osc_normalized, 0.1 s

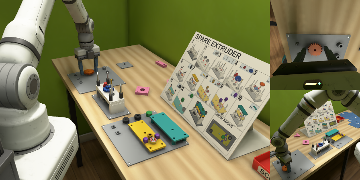R 666 10 19, 0 0 -100, 67 -74 0, 65. Base. Camera -485 -404 568, 87 14 -48, 16 -99 0

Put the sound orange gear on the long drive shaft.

[-0.001, 0.000, 0.002, 0.000, 0.000, 0.000, 0.20, 0.000, 0.000, 0.000]
